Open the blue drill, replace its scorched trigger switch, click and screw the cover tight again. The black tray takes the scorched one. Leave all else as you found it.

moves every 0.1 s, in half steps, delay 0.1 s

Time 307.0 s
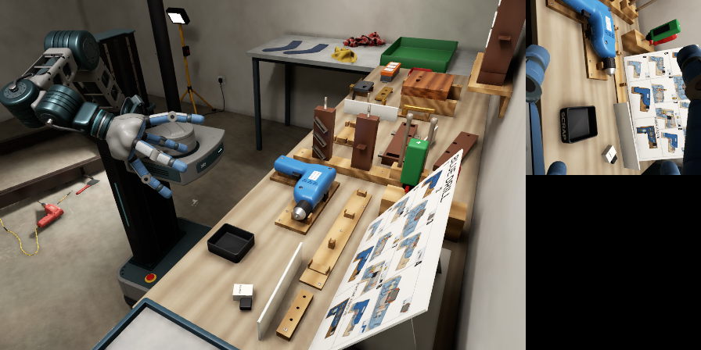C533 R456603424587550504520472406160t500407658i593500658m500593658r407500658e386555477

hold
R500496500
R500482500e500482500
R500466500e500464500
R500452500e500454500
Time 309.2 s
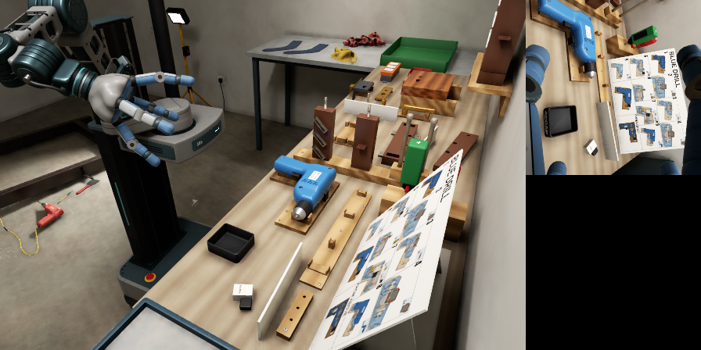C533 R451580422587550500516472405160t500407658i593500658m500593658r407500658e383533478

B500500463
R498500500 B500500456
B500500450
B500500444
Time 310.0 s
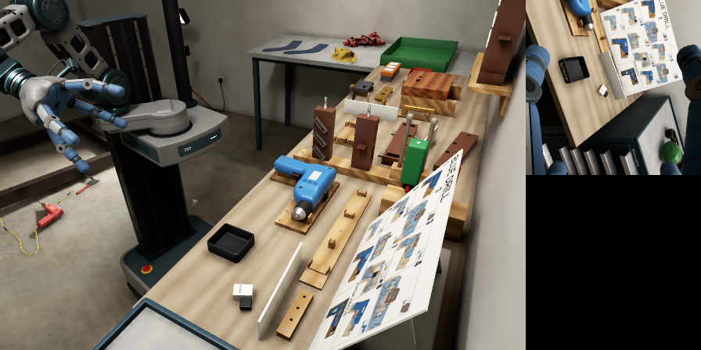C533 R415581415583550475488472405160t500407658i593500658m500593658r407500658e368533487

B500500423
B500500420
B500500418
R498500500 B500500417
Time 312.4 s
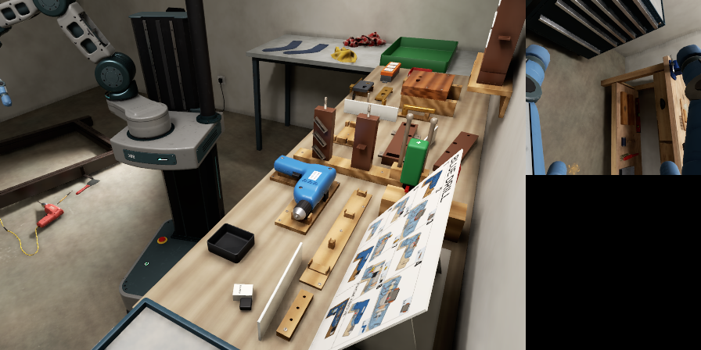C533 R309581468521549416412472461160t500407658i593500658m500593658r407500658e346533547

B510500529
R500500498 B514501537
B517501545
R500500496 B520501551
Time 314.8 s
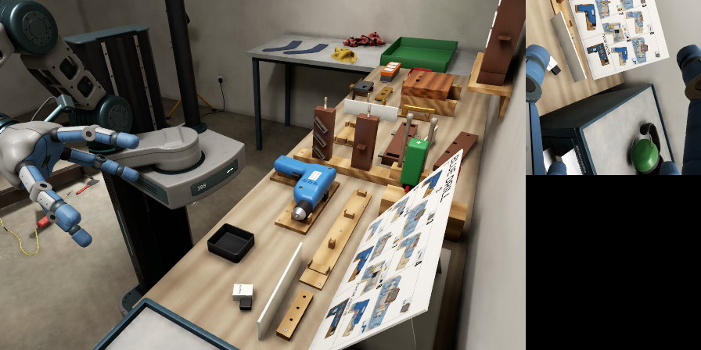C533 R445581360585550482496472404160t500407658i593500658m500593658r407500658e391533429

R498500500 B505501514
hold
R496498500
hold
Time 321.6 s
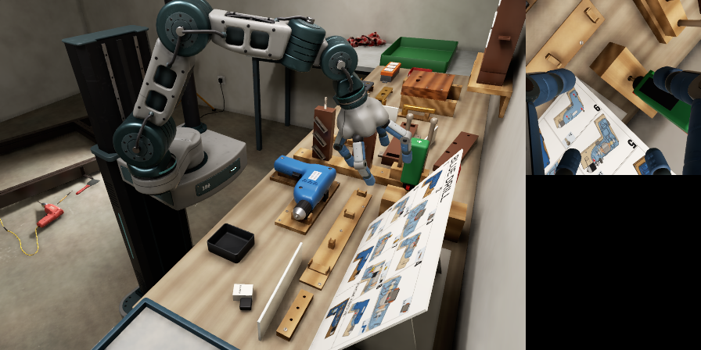C533 R570604426540592502579466449102t500440658i563500658m500561658r437500658e473534427

R581434514494500530500t500511500i489500500m500488500r511500500
R589454519494500530500t500505500i490500500m500495500r510500500
R577474518494498526500t500503500i495500500m500495500r505500500
R559490514495498520500m500498500
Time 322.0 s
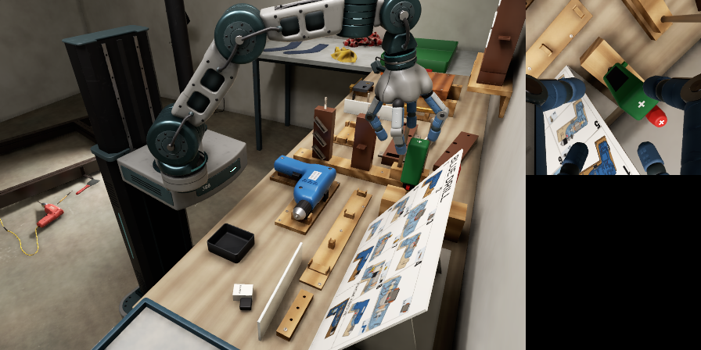C533 R586593429521598499585481451084t500449658i552500658m500552658r448500658e501541432

R543498511495500516500t500509498i489500498m500487498r511500498
R525502510497500510500t500501500i498500500m500499500r502500500
R511504509
hold
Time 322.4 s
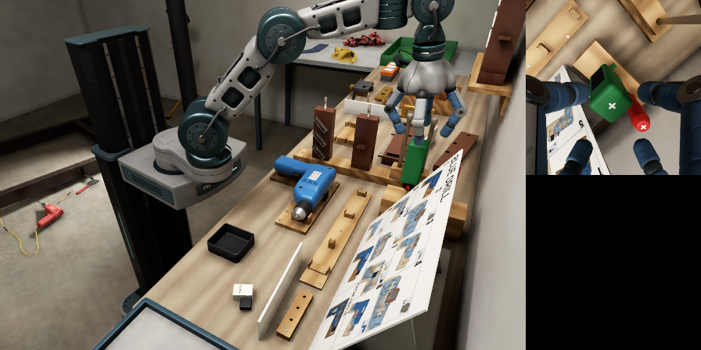C533 R592593430513599497587487452076t500452657i548500658m500547657r452500658e513542439

Ri502500500r498500500
hold
hold
R500510500500500502500t500505500i495500500m500495500r505500500
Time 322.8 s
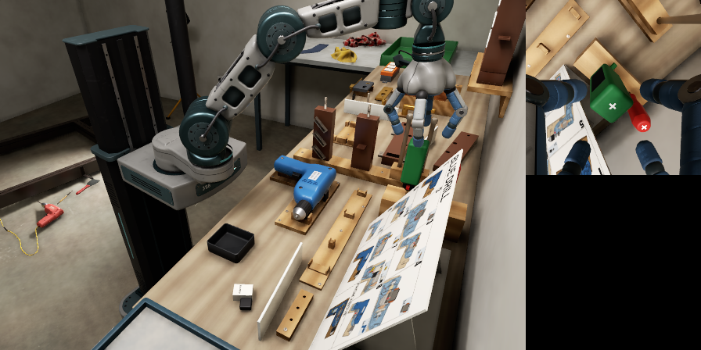C533 R591593430513599497587487452079t500451658i549500658m500549658r450500658e513542439

R500524502500502504500
R502538502502502506500t500505500i495500500m500495500r505500500
R500546502501502508500t500506500i495500500m500495500r505500500
R500552500503502510500t500506500i494500500m500495500r505500500
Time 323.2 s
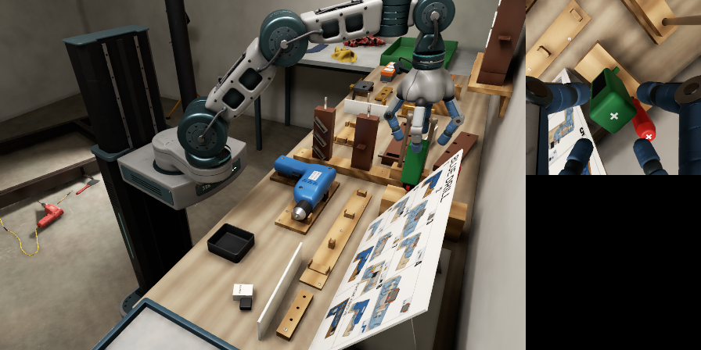C533 R591600430509600497586491451068t500457658i544500658m500544658r456500658e515545438

R502552502503500510500t500506500i494500500m500495500r505500500
R502548500503500510500t500506500i494500500m500495500r505500500e525548490
R502540500503500508500t500506500i494500500m500495500r505500500
R502532500502500506500t500506500i494500500m500495500r505500500
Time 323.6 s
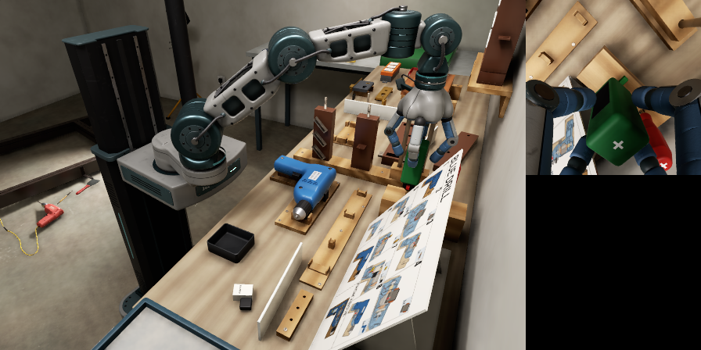C533 R592610431502600500587498450054t500465658i537500658m500538658r462500658e519554436

R500522498t500506500i494500500m500495500r505500500
R500510500500500502500t500506500i494500500m500495500r505500500
Rt500506500i495500500m500495500r505500500
Rt500506500i494500500m500495500r505500500
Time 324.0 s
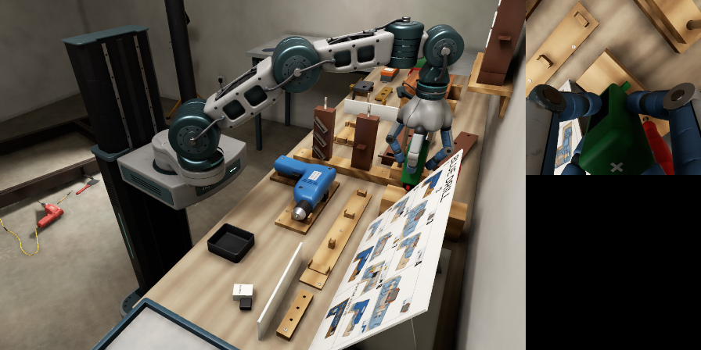C533 R592614431500600500587500450041t500472658i531500658m500532658r468500658e521556436

Rt500500499i499500500m500495500r505500500
R500500500m500499500r505500500
R500498500t500500499r505500500
R500480500t500511496i485500494m500486494r512500495
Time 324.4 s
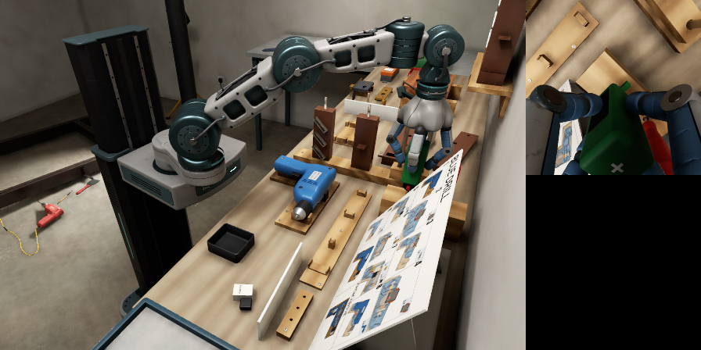C533 R592613431500600500587500450040t500472657i530500658m500531658r472500658e520556436

R496460502500500498500t500526487i461500478m500462479r534500480
R481436507497500488500t500536477i447500460m500448461r549500462
R465420507495500480500t500540472i444500450m500444452r553500453
R469412506497500484500t500539473
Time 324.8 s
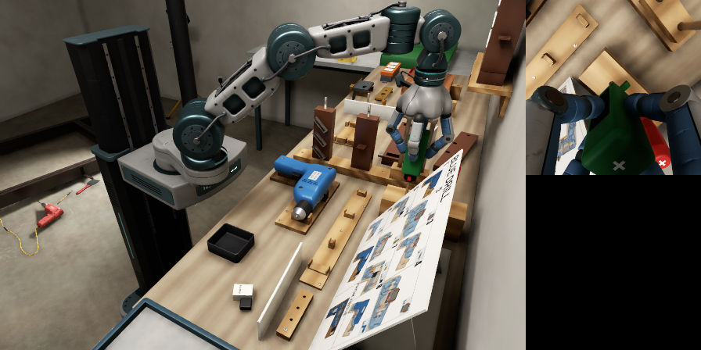C533 R589602432508600498586492450034t500475656i528500658m500529657r474500657e512546437

R484422503498500494500
R481446509498500498500
R455466513
R405480513500500500500
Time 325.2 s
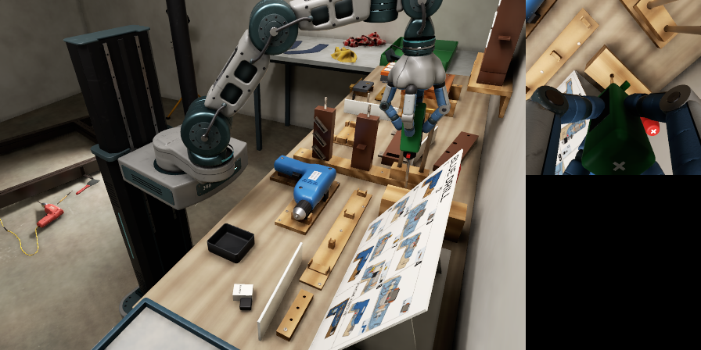C533 R583590433512599497586488451034t500475656i528500657m500529657r474500657e505536440

R370492520502500504500
R349500529503500510500e368478468
R345500531503500512500
R345502531503500512500
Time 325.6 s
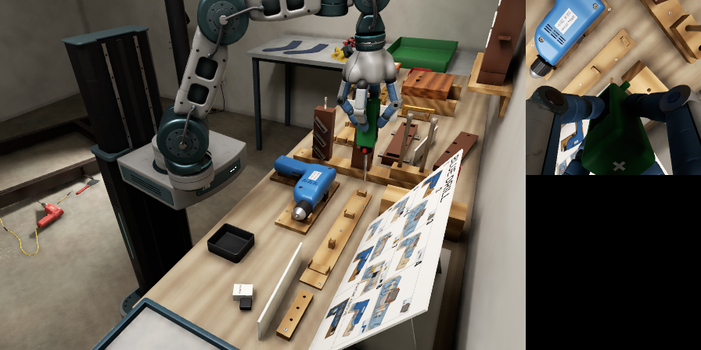C533 R554590438507600497586492450034t500475656i528500657m500529657r474500657e478530435

R349500531503500510500
R368500526505500510500
R396502520503500510500
R443504512
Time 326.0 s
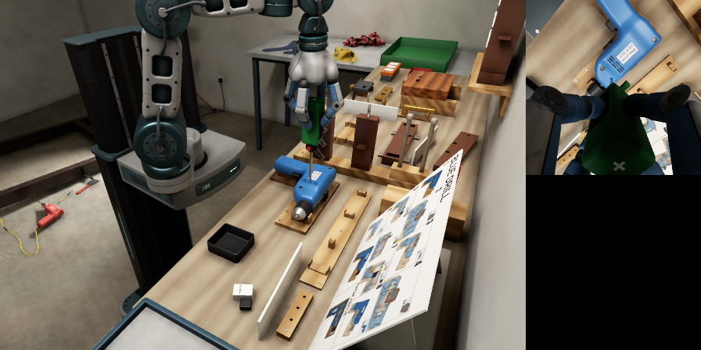C533 R526591444502600499587498450034t500475656i528500657m500529657r474500657e455526431

R480506505
R500504502502500502500
hold
R500498500
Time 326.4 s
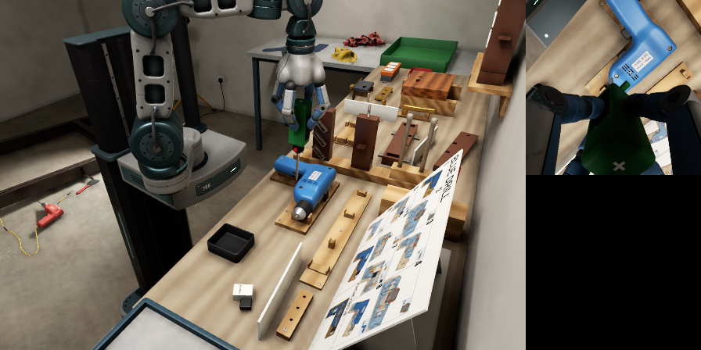C533 R524592444500600500587500450034t500475656i528500657m500529657r474500657e453526431

hold
Rt500538475m501445452r552500453
R502500498502500498500
R506506496502500494500
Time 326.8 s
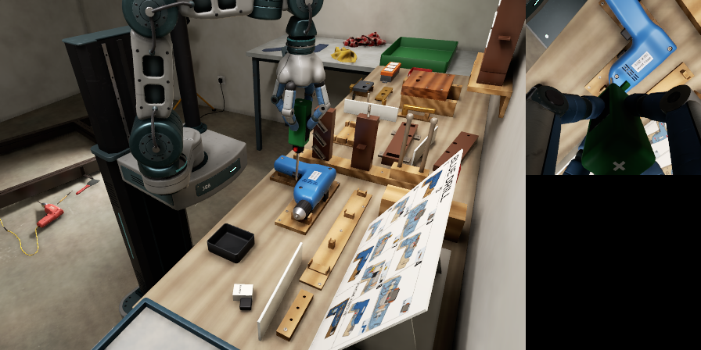C533 R524592444501600500587500450034t500475656i528500657m500529657r474500657e453526431

R506506494502500494500
Rm501445452
R502498500500500498500m501445452
Rm501445452
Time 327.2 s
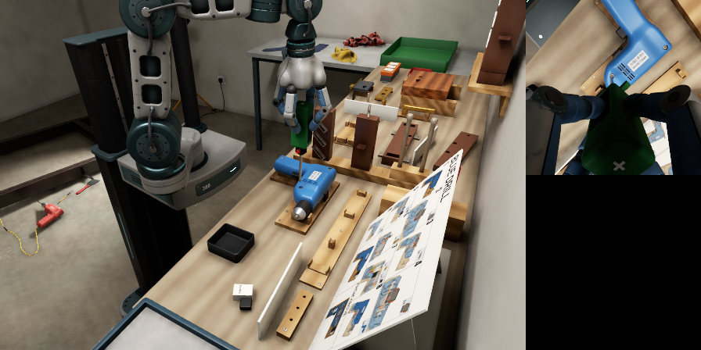C533 R525593444503600501587498450034t500475656i528500657m500529657r474500657e452526430

Rm501445452
R500500500m501445452
R500508500m501445451
R502514500m502445451
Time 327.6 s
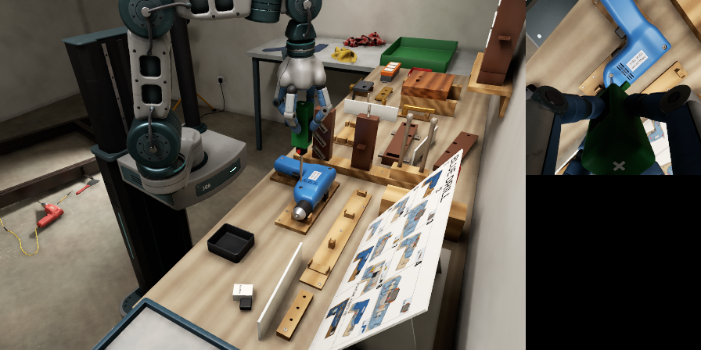C533 R525594444504600501587497450034t500475656i528500657m500529657r474500657e452526431

R502520500m502445451
R500522500m502445452
R498524500m502445451r552500452
R500522500m502445451
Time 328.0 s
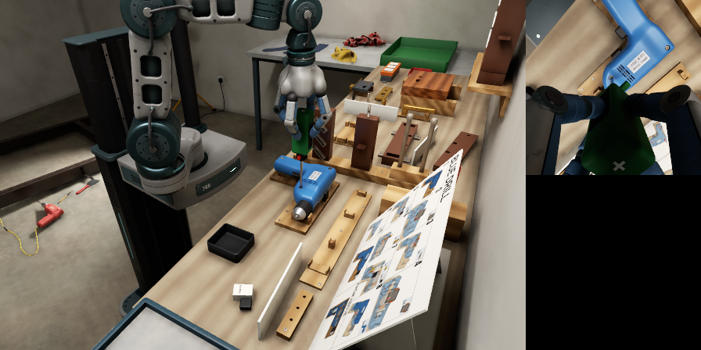C533 R525599444504600501587497450034t500475656i528500657m500529657r474500657e452526431

R500518500i444500450m502445451
R500520500m502445452r552500453
Rt500539472i445500451
hold
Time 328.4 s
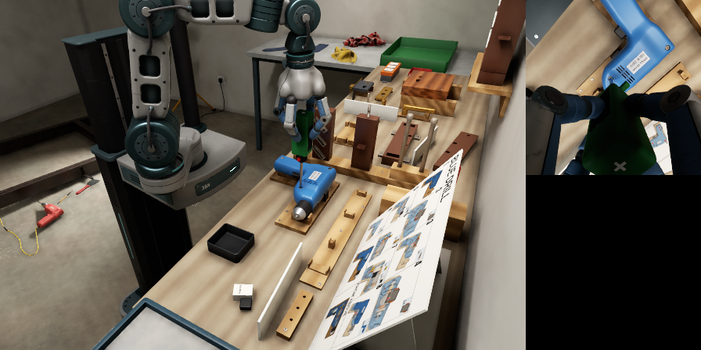C533 R525599444504600501586497449034t500475656i528500657m500529657r475500657e452526431

R500518498
R500516498
hold
hold
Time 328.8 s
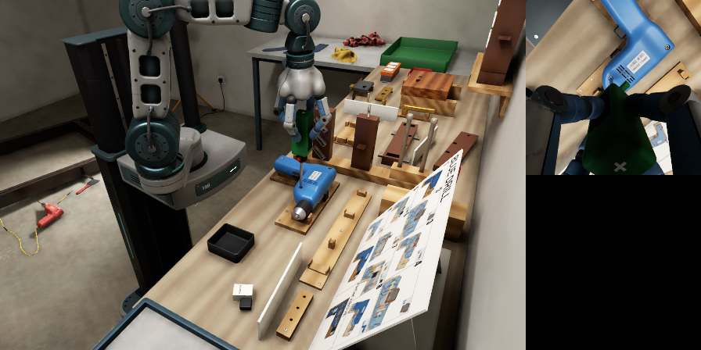C533 R525599444505600501586497449034t500475656i528500657m500529657r475500657e452526431

hold
hold
hold
R500518500
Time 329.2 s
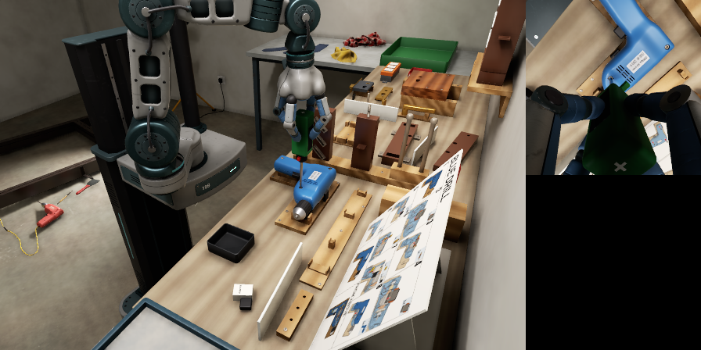C533 R525599444505600501586497449034t500476656i528500657m500529657r475500657e452526431

hold
hold
R500516500
hold
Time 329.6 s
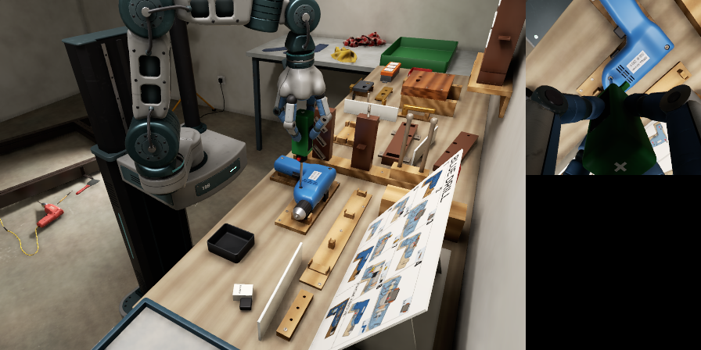C533 R525598444505600501586497449034t500476656i528500657m500529657r475500657e452526431

hold
hold
hold
hold
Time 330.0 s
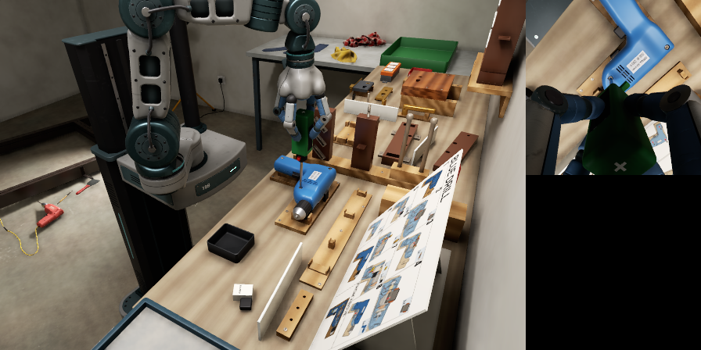C533 R525598444505600501586497449034t500475656i528500657m500529657r475500657e452526431

hold
hold
hold
hold
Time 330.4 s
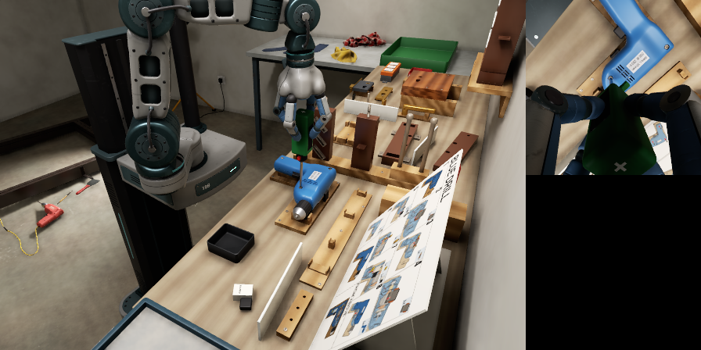C533 R525598444505600501586497449034t500476656i528500657m500529657r475500657e452526431

hold
R500518500
hold
R500516500
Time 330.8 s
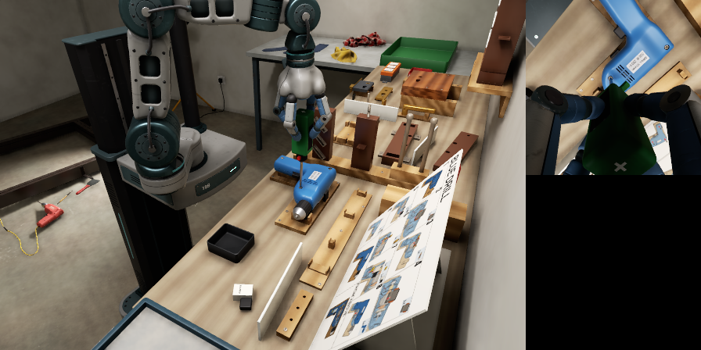C533 R525598444505600501586497449034t500476656i528500657m500529657r475500657e452526431

hold
hold
R500518498
hold
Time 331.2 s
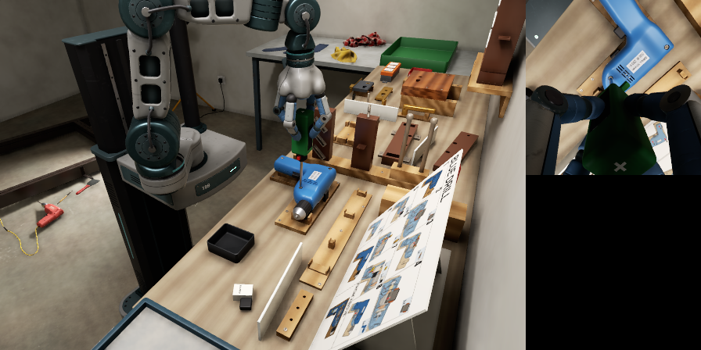C533 R525598444505600501586497449034t500475656i528500657m500529657r475500657e452526431

hold
R500518500
hold
hold
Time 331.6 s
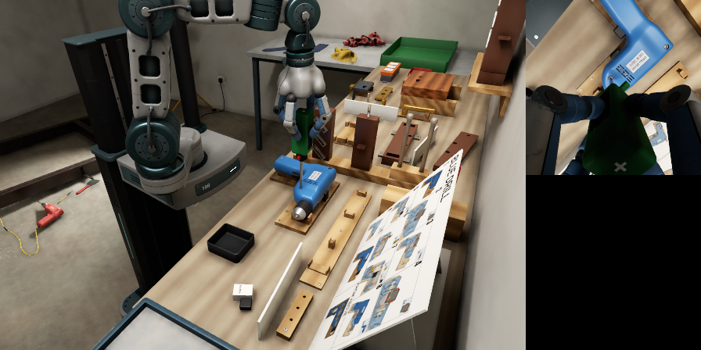C533 R525598444505600501586497449034t500476656i528500657m500529657r475500657e452526431

hold
hold
hold
R500518500
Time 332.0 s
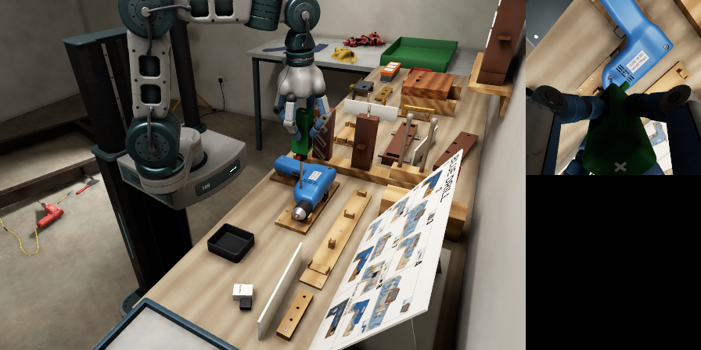C533 R525598444505600501586497449034t500476656i528500657m500529657r475500657e452526431

hold
hold
hold
hold
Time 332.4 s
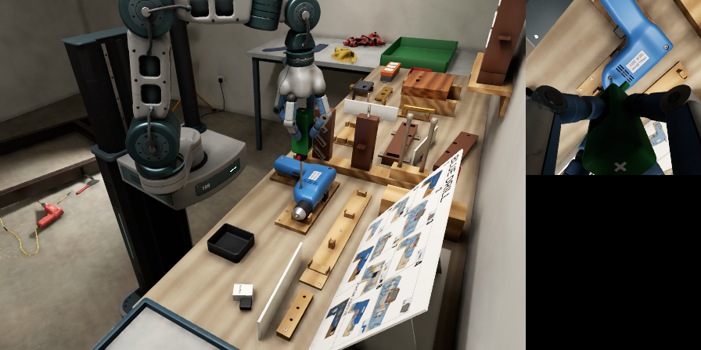C533 R525598444505600501586497450034t500476656i528500657m500529657r475500657e452526431

hold
hold
hold
R500518498
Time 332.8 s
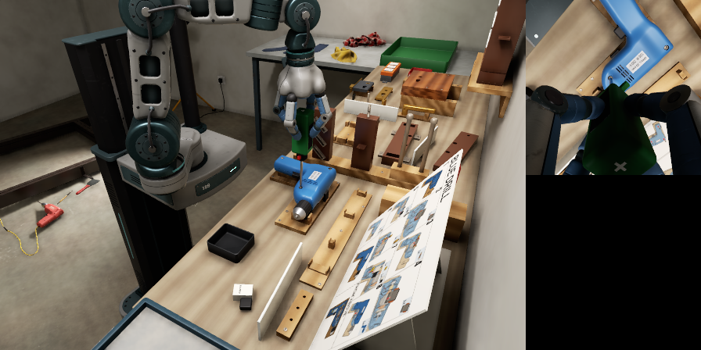C533 R525598444505600501586497450034t500476656i528500657m500529657r475500657e452526431

hold
hold
hold
R500514500
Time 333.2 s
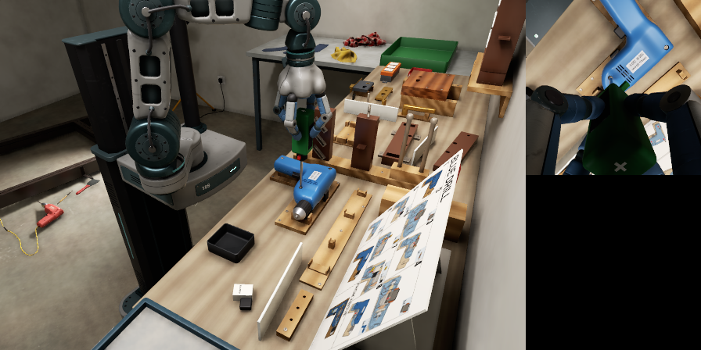C533 R525598444505600501587497450034t500476656i528500657m500529657r475500657e452526431

R500500500
R500484500
R500470500
R498464502
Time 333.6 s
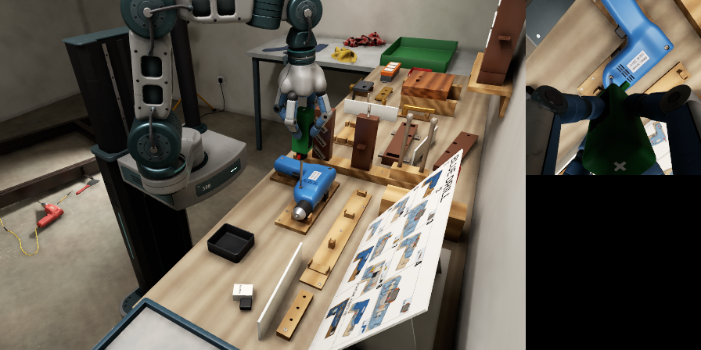C533 R525595444504600501587497450034t500475656i528500657m500529657r475500657e452526431

R497472510
R494478528500498502500
R481486571
R469492614
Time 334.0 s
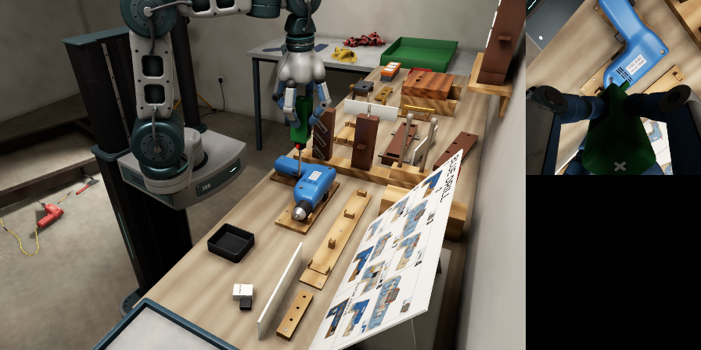C533 R524590451503600501587498451034t500475656i528500657m500529657r475500657e452526431

R464498636
R466500636
R469502618
R475504592
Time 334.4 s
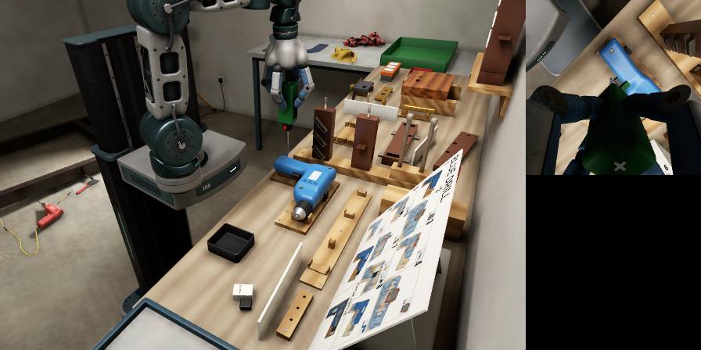C533 R517590478503600501587498451034t500475656i528500657m500529657r475500657e457526434

R486506553
R497508520
hold
hold
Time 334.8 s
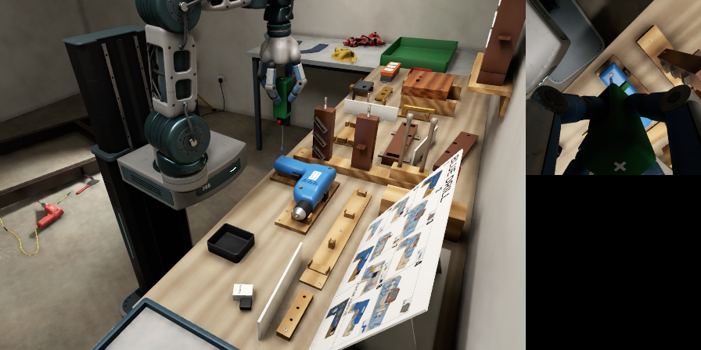C533 R515592485503600501587498451034t500475656i528500657m500529657r475500657e459526436

hold
R500500498
R498508498
R496516496500500498500
